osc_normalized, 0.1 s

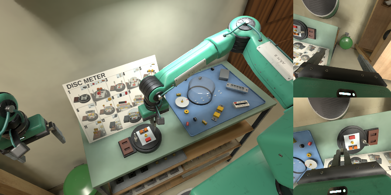R 470 57 115, 0 0 -100, 7 100 0, 12. L 478 442 271, -1 -1 -100, 0 100 -1, 110. Base. Camera 109 242 763, 59 -26 -76, -48 -87 -7

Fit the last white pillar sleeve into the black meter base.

[-0.001, -0.001, -0.005, 0.000, 0.000, 0.000, 0.99, 0.000, 0.000, 0.000, 0.000, 0.000, 0.000, -1.00, 0.000, 0.000, 0.000]
